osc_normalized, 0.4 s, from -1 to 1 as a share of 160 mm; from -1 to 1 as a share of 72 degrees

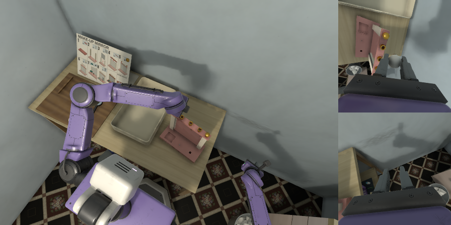R 553 -440 925, 70 -12 -71, -17 -98 -1, 30. L 539 18 1144, 46 -4 -89, 89 3 46, 34. Base. Camera 123 -106 1935, 41 19 -89, 50 -87 4

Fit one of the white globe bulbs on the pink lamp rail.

[0.000, 0.000, 0.000, 0.000, 0.000, 0.000, 0.37, -0.041, -0.491, -0.178, -0.100, 0.231, 0.438, 0.32, 0.000, 0.000, 0.000]
